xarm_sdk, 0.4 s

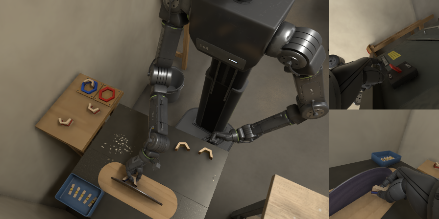R 609 -53 931, 42 27 -86, 61 -79 5, 0, tips 13 31 104, 16 46 106, 6 38 53, -8 36 47, -18 35 43. L 272 122 820, 96 -14 -26, 14 99 0, 0, tips 28 -65 79, 24 -92 102, 4 -33 53, -8 -31 49, -19 -31 46. Base. Camera 691 181 1878, -39 -30 -87, -58 81 -2
right.set_servo_cartesian([608.7, -53.3, 930.6, 176.7, -30.1, 39.5])
right.set_gripper_position(0)
right.move_thumb(13.3, 30.6, 104.2)
right.move_index(15.6, 46.5, 105.9)
right.move_middle(5.6, 37.9, 52.7)
right.move_ring(-8.2, 36.1, 47.3)
right.move_little(-18.4, 34.6, 43.0)
left.set_servo_cartesian([271.7, 122.1, 819.8, -179.9, 74.7, 172.0])
left.set_gripper_position(0)
left.move_thumb(28.0, -65.3, 79.3)
left.move_index(24.4, -92.2, 102.3)
left.move_middle(4.3, -33.5, 53.4)
left.move_ring(-8.3, -31.4, 49.1)
left.move_little(-18.6, -31.2, 45.8)
base.move(0.0, 0.0, 0.0)

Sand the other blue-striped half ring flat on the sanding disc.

right.set_servo_cartesian([612.9, -55.4, 927.2, 177.2, -30.1, 46.8])
right.move_thumb(14.4, 46.2, 98.2)
right.move_index(16.4, 30.6, 98.8)
right.move_middle(5.6, 37.9, 52.6)
right.move_ring(-8.3, 36.2, 47.2)
right.move_little(-18.1, 34.6, 43.0)
left.set_servo_cartesian([271.6, 121.8, 819.9, -180.2, 74.7, 171.7])
left.move_thumb(27.7, -65.9, 79.0)
left.move_index(24.5, -92.2, 102.3)
left.move_middle(4.3, -33.4, 53.4)
left.move_ring(-8.1, -32.1, 49.1)
left.move_little(-17.6, -30.5, 46.0)
base.move(-0.1, 0.0, 0.0)
